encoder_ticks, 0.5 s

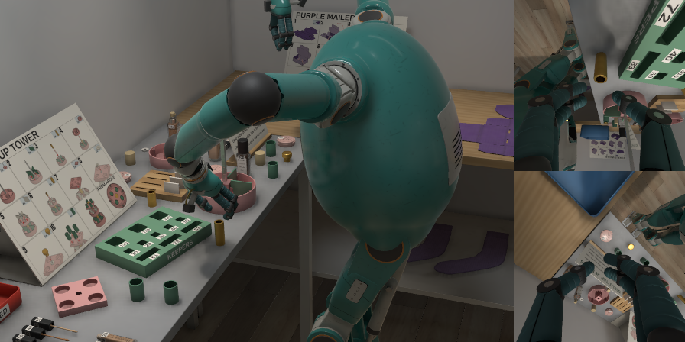R joints 99 101 -62 123 116 -99 -87, 338 -330 307, 0 0 -100, -72 69 0, 13, tips 0 -16 145, 12 14 147, -12 14 147. L joints 45 112 -62 129 -50 46 2, 265 309 96, -6 -53 -85, 99 -11 -1, 36, tips 0 27 145, 12 -26 146, -12 -26 146. Torso joints 468. Base. Camera -414 1702 914, 35 -84 -42, -93 -37 -4
3175,3194,1341,3446,3371,922,1053,13,0,-16,145,12,14,147,-12,14,147,2556,3324,1340,3519,1475,2569,2072,36,0,27,145,12,-26,146,-12,-26,146,468,0,0,2048

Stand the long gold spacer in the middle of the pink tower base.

3176,3190,1340,3442,3371,919,1053,13,0,-15,145,12,14,147,-12,14,147,2539,3288,1331,3502,1441,2552,2080,36,0,27,145,12,-26,146,-12,-26,146,468,0,0,2048
